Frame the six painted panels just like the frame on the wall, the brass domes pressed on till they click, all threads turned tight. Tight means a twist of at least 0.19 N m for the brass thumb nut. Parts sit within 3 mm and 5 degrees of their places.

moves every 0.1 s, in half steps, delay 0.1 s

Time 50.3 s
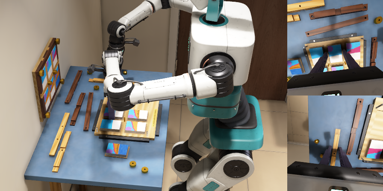C537 R472803665500600500487500401031e526722716 L470800605500600500510500599065e483722532

L501454499
L502458491
L503470479500500500509
L506484454
L510496431500502500500
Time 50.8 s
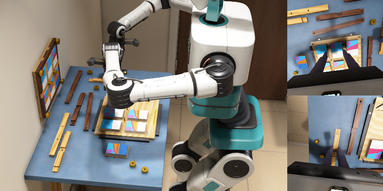C537 R472803665500600500487500401019e526723716 L471791602500600500510500599067e483717529

L510502416
L510502407499502499500
L513504404499504499500
L514508403e536490414
L514512403499502499500
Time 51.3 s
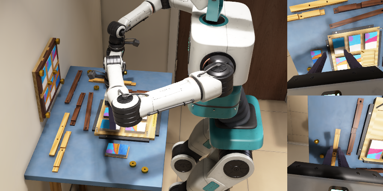C537 R472803665500600500487500401019e526723716 L474791577500600500513500599074e488716506

L511512406
L511512419499502499500
L509510433
L506506457500502500500
L503502479
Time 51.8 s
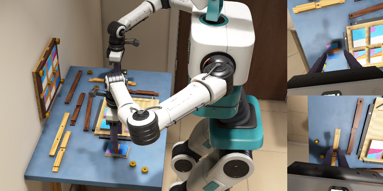C537 R472803665500600500487500401019e526723716 L476794555500600500514500599074e500715486

hold
L499500499
hold
hold
L500508500
L500516500
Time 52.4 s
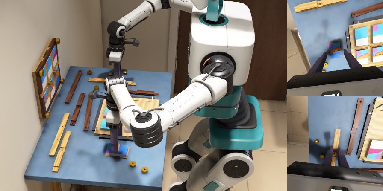C537 R472803665500600500487500401019e526723716 L476794553500600500515500599074e502715484

L500524500
L500530500
L500530500
L499526501
L500518500
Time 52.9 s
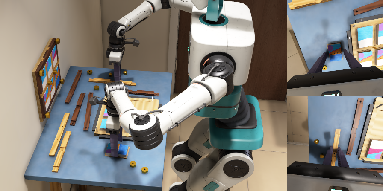C537 R472803665500600500487500401019e526723716 L476802554500600500515500599074e502718484

L500510500
hold
hold
L501500501500500500473
hold
L500500500
